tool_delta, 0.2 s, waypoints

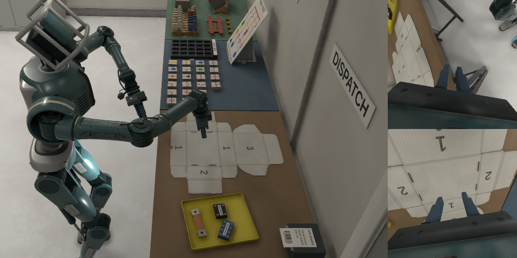R 79 1119 1276, 15 98 15, -14 -13 98, 44. L -202 1175 1427, 36 79 -50, -59 61 53, 18. Base. Camera 2125, 2 66 75, 100 -3 0

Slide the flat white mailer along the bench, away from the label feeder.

R472502542496495500500 L532516532518511483482 B500500500
